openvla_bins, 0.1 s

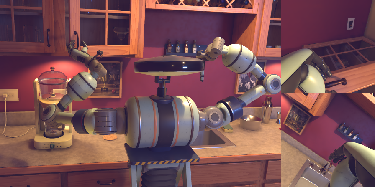R 294 -102 1505, -9 85 52, -17 -53 83, 96, tips 15 -12 123, 21 106 124, 4 106 125, -13 107 122. L -330 -269 1556, -15 -73 67, 98 0 22, 31, tips 16 -24 124, 21 -70 125, 4 -69 125, -13 -70 121. Camera 1709, 4 -97 -25

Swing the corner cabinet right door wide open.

128 128 128 128 128 128 255 128 128 128 128 128 128 128 128 128 128 128 128 130 133 127 134 124 128 82 128 128 128 128 128 128 128 128 128 128 128 128
